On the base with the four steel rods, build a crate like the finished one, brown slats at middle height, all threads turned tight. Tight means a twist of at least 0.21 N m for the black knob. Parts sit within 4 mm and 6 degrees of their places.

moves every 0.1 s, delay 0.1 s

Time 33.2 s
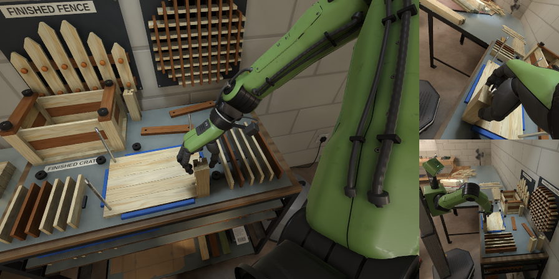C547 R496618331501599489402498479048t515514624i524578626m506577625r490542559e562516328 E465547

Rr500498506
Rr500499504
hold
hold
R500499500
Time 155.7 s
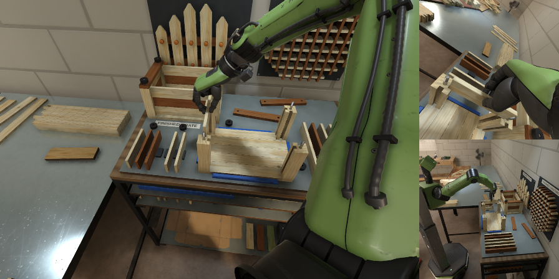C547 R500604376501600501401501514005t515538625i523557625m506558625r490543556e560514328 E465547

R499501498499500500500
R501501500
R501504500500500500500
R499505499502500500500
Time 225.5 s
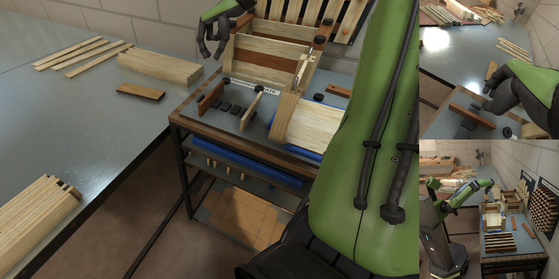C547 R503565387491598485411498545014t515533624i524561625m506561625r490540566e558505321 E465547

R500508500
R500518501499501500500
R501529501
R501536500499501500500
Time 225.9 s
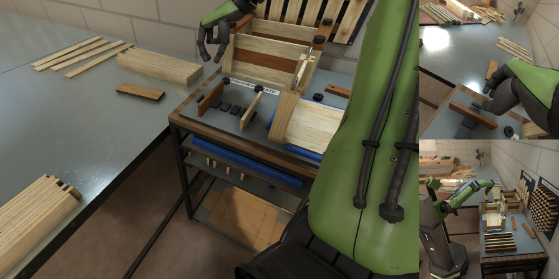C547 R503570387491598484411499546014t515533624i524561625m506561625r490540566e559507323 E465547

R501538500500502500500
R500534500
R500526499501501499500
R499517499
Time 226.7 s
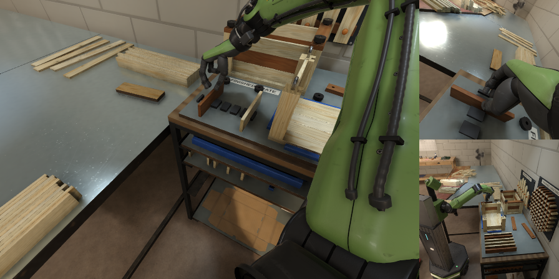C547 R504589387491598484412499548014t515533624i524561625m506561625r490540566e561513327 E465547

R499499500501500500500
hold
R500500500
R500500500
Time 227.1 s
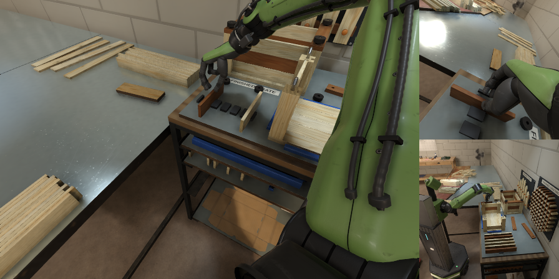C547 R504591387491598485412499548014t515533624i524561625m506561625r490540566e561514327 E465547

R500502500500500499500
R499506500
R499508500501500499500
R500508500
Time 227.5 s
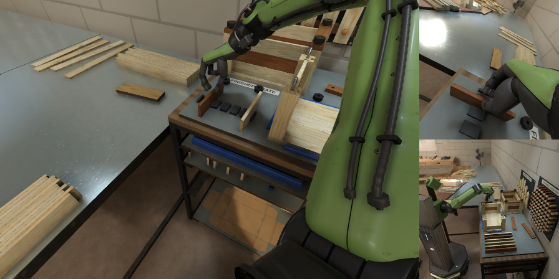C547 R504592387492599485412500548014t515533624i524561625m506561625r490540566e560514327 E465547

R500507500501500499500
R500507500
R499507500501500499500
R500507499
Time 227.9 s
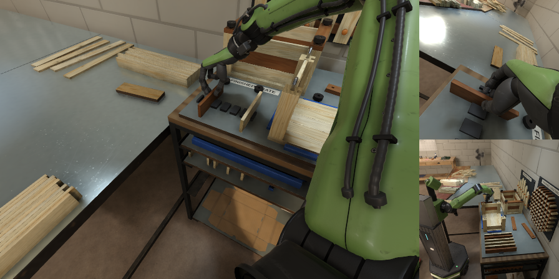C547 R504596387493599487412500548014t515533624i524561625m506561625r490540566e560515328 E465547

R500504499
hold
hold
Rt500504500i500496500m500496500
hold
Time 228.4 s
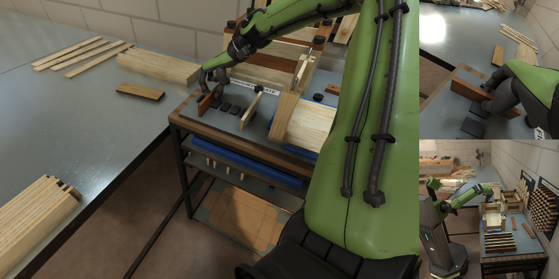C547 R504597387493599487412500548013t515533624i524561625m506561625r490540566e560515328 E465547

Ri500495500m500496500
Rt500499500i499495500m500496500
Rt500501500i499499500m500499500
Rt501507498i499499499m500499499r500500499
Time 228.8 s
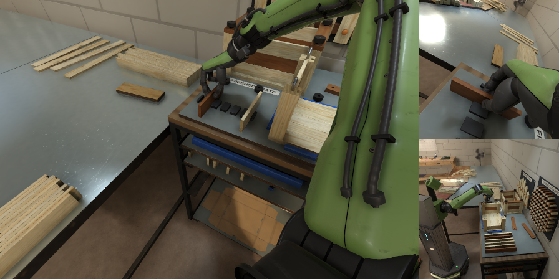C547 R504597387493599487412500548007t515534624i524557626m506557625r490540566e560515328 E465547

Rt501513496i499498498m500498498r500500497
Rt501513496i499496498m500496498
Rt501511497i499494498m499495498r500500497
Rt501510497m499494498r500500497
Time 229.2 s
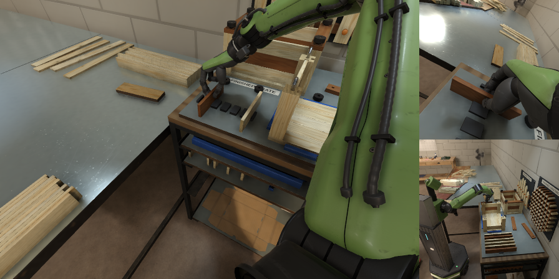C547 R504597387493599487412500548005t515537624i523558625m507558625r490540563e560515328 E465547

hold
Rr500500497
hold
R500499500r500501497
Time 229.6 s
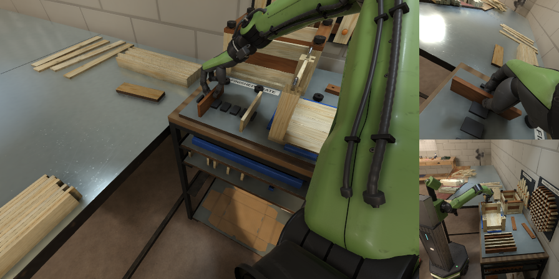C547 R504597387493599487412500548005t515537624i524557625m506557625r490540559e560515328 E465547

R500497500
R500494500
R500492500499500500500r500501498
R500488500499500501500
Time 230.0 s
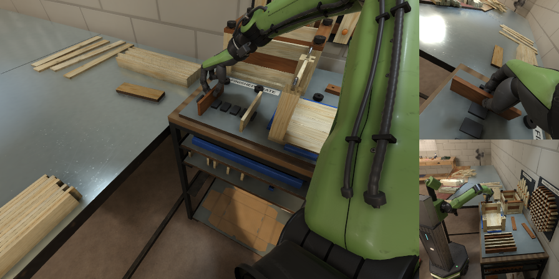C547 R504595387493599486412500548005t515537624i524557625m506557625r490542557e560515328 E465547

R500481500499499501500
R502475499498496501500
R506471498499492500500
R510473496499488499500
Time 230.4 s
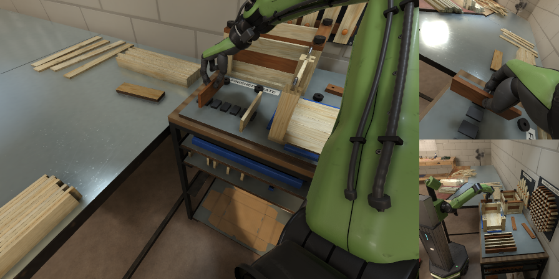C547 R505585387493599484410500543005t515537624i524557625m506557625r490542556e560512326 E465547

R512478494499486498500
R510484494500487498500
R507489496500491499500
R505493497500495500500
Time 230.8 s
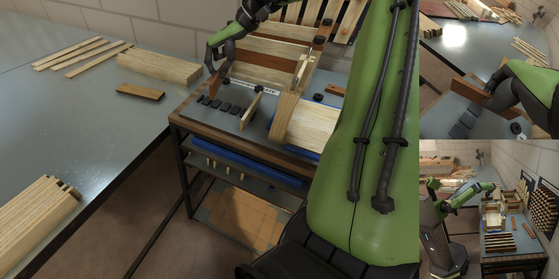C547 R509578385498599483403502526005t515537624i524557625m506557625r490542556e560511325 E465547

R503497499500498500500
Rt500510497r500501500
hold
hold
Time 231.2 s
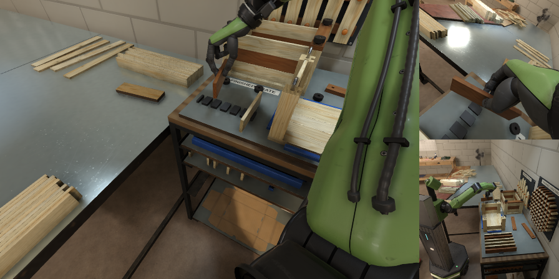C547 R510577385498599483403502524005t515537624i524557625m506557625r490543556e560511325 E465547

hold
R501492499500497500500
R503484498501495499500
R505475497501493499500
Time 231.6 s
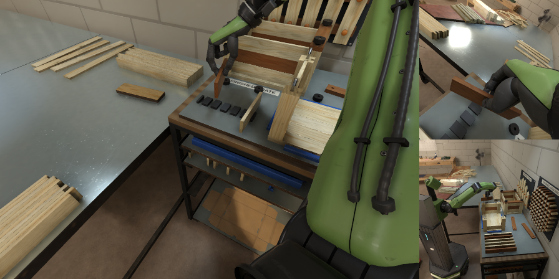C547 R511575384499599484402503521005t514537624i523557625m506557625r490543556e560510325 E465547

R507472495502492500500
R507474495502492500500
R506481496501494499500
R503490498
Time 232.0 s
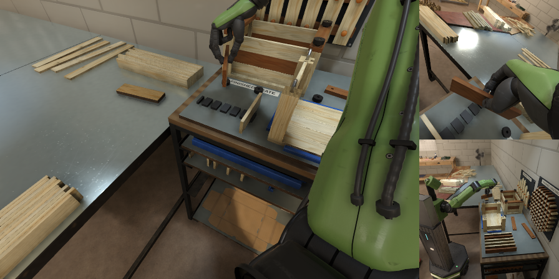C547 R514565383501599486401503510005t514537624i523557625m506557625r490543556e559508323 E465547

hold
hold
R500500500500500500500
R499496499e500495500
R499488499e500488500
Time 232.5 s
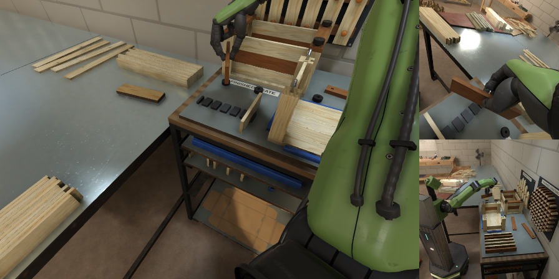C547 R514564383502599486400503509005t514537624i523557625m506557625r490543556e559507323 E465547

R500480500e500481499
R500474500e500477499
R500472500e499476499
R499475500e500477499
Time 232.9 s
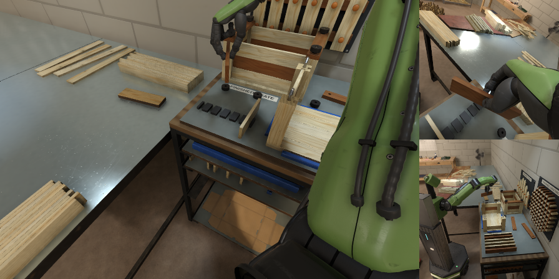C547 R514563383502599486400503509005t514537624i523557625m506557625r490543556e559506323 E465547

R499479500e500478500
R500478500e500478500
R500478500e501478500
R500483500e501480501
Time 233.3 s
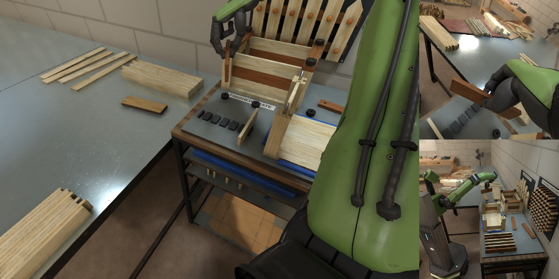C547 R514563383502599486400503509005t514537624i523557625m506557625r490543556e559506323 E465547

R500491500e501487501
hold
hold
hold
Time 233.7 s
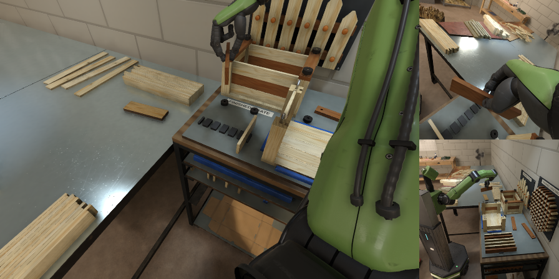C547 R514565383502599485400503509005t514537624i523557625m506557625r490543556e559508323 E465547

hold
hold
B500500497
B500500488
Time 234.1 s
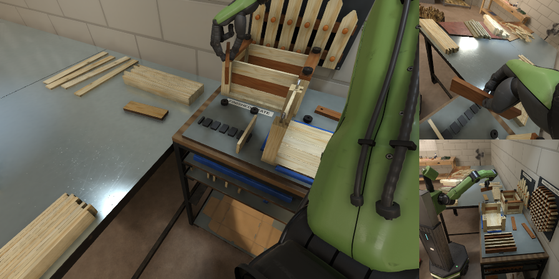C547 R514564383501599486400503509005t514537624i523557625m506557625r490543556e559508323 E465547

B500500474
B500500461
B500500451
R501499500 B500500441
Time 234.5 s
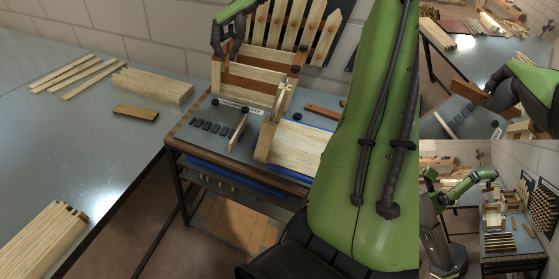C547 R514564383502599486400503509005t514537624i523557625m506557625r490543556e561508322 E465547

R501499500 B500500434
B500500428
B500500424
Rt500510497i500496499m500494497 B500500422
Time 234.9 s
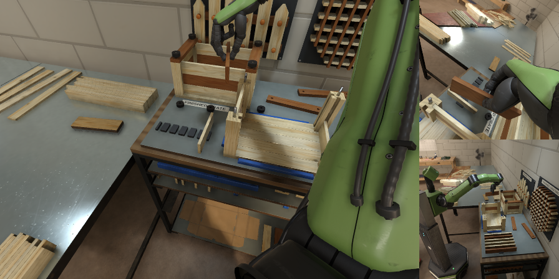C547 R514564383502599485400503509005t514537624i523557625m506557625r490543556e559508323 E465547

B500500423
B500500426
B500500431
B500500437
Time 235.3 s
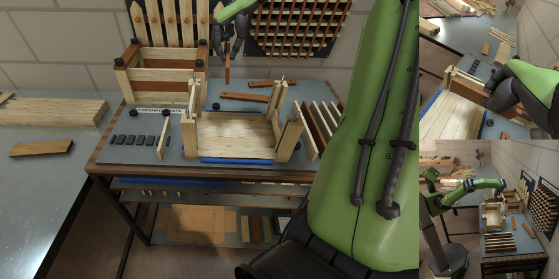C547 R514564383501599485400503509005t514537624i524557625m506557625r490543556e562508322 E465547

B500500446
B500500457
B500500468
R498500500 B500500480
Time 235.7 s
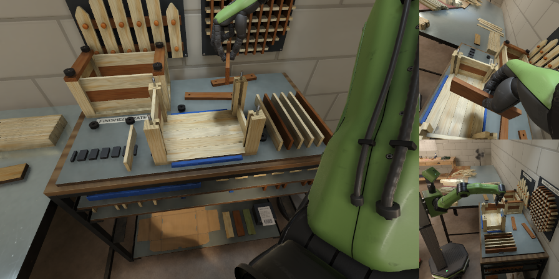C547 R514564383501599486400503509005t514537624i524557625m506557625r490543556e560508323 E465547

hold
R498500499
hold
hold
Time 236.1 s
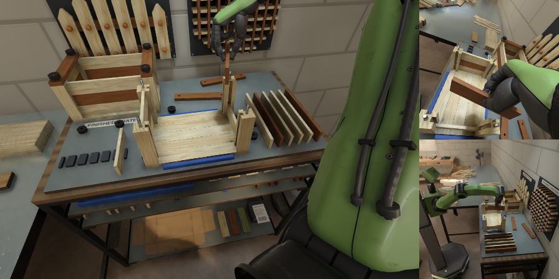C547 R514564383501599485400503509005t514537624i524557625m506557625r490543556e559508323 E465547

hold
hold
R503501498500497500500
R507501497500494500500
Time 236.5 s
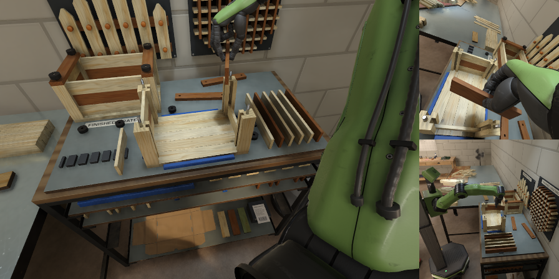C547 R514564383502599486400503509005t514537624i524557625m506557625r490543556e559508323 E465547

R513502495499490501500
R517504494499487502500
R518511494499486502500
R516519495499487502500
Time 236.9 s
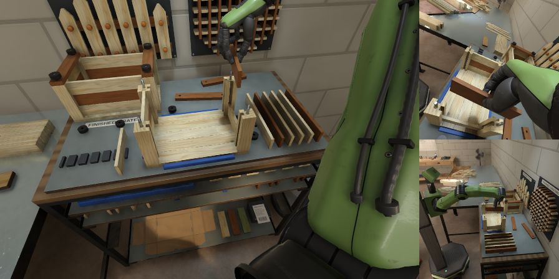C547 R521567380502599485400500490005t514537624i524557625m506557625r490543556e561511325 E465547

R510525497498492502500
R504527498
R500521499499499500500
R499514500
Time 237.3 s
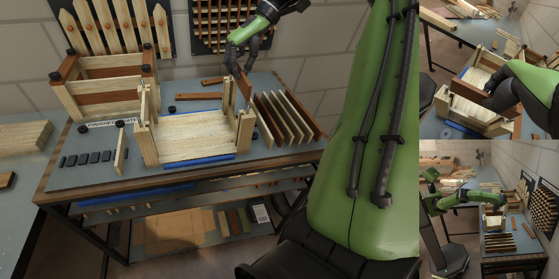C547 R523577379501599483401498483005t514537624i524557625m506557625r490543556e563516327 E465547

R499509500
R500507500
hold
R500501500
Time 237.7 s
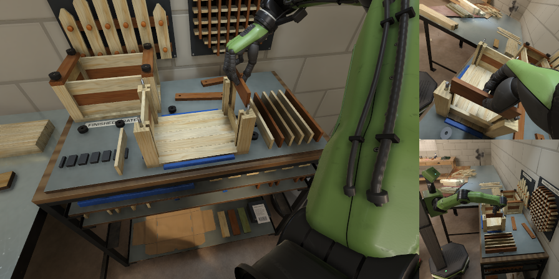C547 R523580379501599483402498483005t514537624i524557625m506557625r490543556e563517328 E465547

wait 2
R500502498500500501500
R500504498
R500505499
R500505499
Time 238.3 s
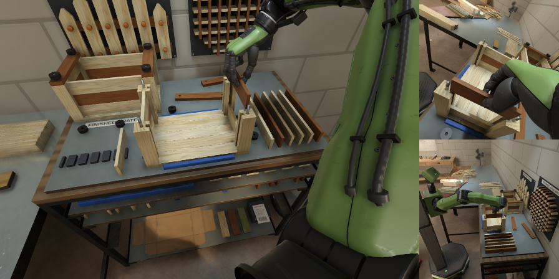C547 R523582379500599483402497483005t514537624i524557625m506557625r490543556e564518328 E465547

R499504499
hold
R499500501
R500500502501500500500
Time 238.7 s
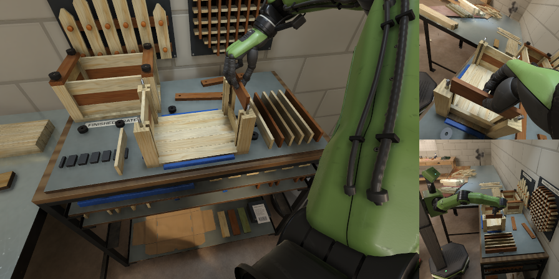C547 R523583379500599483402497483005t514537624i524557625m506557625r490543556e564518328 E465547

R500501502t501510497i499495498
R499502500
R499503500
R501504500
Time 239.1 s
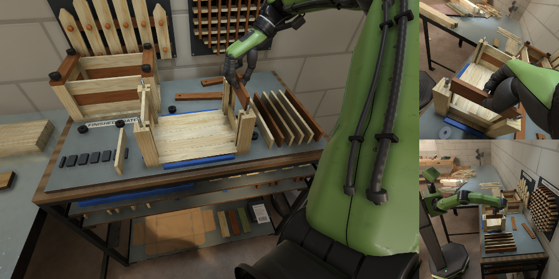C547 R523584379500599484402498483005t515536624i524557625m506557625r490543556e563518329 E465547

R501503500
R500501499
R499500499
hold
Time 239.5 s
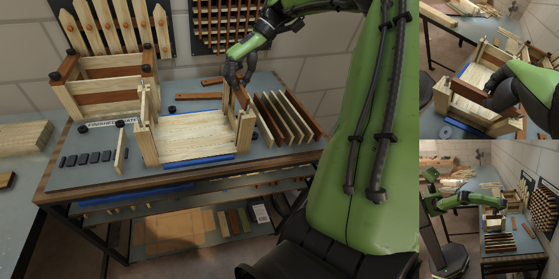C547 R523585379500599484402497483005t515536624i524556625m506557625r490543556e564519329 E465547

hold
hold
R500504500e499504500
R500512499e499512500
R500520499e499519500
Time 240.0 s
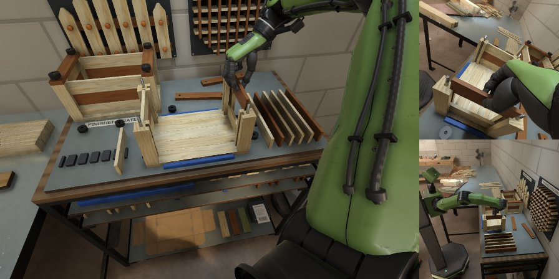C547 R523585379500599484402498483005t515536624i524556625m506557625r490543556e564518329 E465547

R500525500e499522501
R500524500e499522501
R500521500e499521500
R499520500e499521500
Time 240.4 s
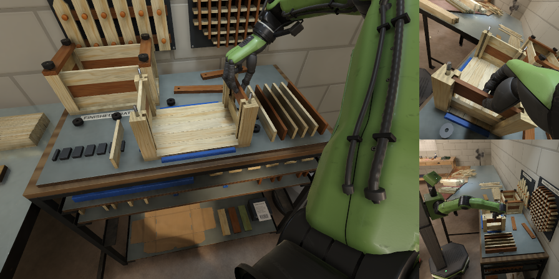C547 R523587379500599483402497482005t515536624i524557625m506557625r490543556e564518329 E465547

R499521500e499521500
R500520500e499520500
R500514500e499518499
Re499511499
